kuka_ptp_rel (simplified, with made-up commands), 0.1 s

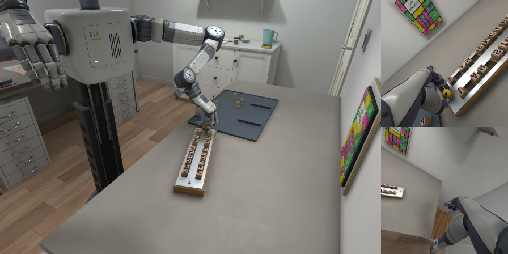R joints 98 74 -63 119 -97 93 -137, 469 -327 1262, 0 0 -100, 100 0 0, 96, tips 15 -12 123, 21 106 124, 4 106 125, -13 107 122, -28 104 102. L joints 79 52 -109 124 30 -78 105, 478 214 915, 0 0 -100, -95 -31 0, 19, tips 17 -31 124, 24 -65 125, 6 -65 125, -10 -40 63, -21 -39 56. Torso joints 771. Base. Camera 1046 -487 1434, -59 63 -50, 73 69 1

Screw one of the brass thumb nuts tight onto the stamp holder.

R: PTP_REL {A1 0.07, A2 -0.07, A3 0.03, A4 0.06, A5 0.01, A6 0.11, A7 0.10}
L: PTP_REL {A1 -0.40, A2 -0.64, A3 0.51, A4 -0.19, A5 0.43, A6 -1.78, A7 1.68}
L: GRIP(22.5)
L: SET_thumb({thumb_x -0.2, thumb_y 3.6, thumb_z 0.4})
L: SET_index({index_x 0.2, index_y -2.4, index_z 0.4})
L: SET_middle({middle_x 0.0, middle_y -2.7, middle_z 0.5})
